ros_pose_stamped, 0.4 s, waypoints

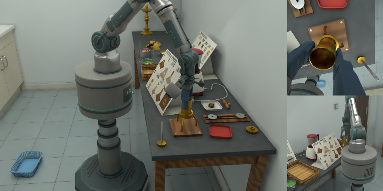R 533 -187 148, 0 0 -100, -15 -99 1, 50. Base. Camera 699 -1405 825, -27 85 -45, 95 30 -1
pose: {position: {x: 0.5331, y: -0.1867, z: 0.1477}, orientation: {x: 0.997, y: -0.077, z: -0.001, w: 0.003}}
gripper: {position: 0.0503}
base: {forward: 0.0000, left: 0.0000, turn_left: 0.000}

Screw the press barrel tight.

pose: {position: {x: 0.5349, y: -0.1867, z: 0.1474}, orientation: {x: 0.997, y: -0.082, z: -0.006, w: -0.003}}
gripper: {position: 0.0624}
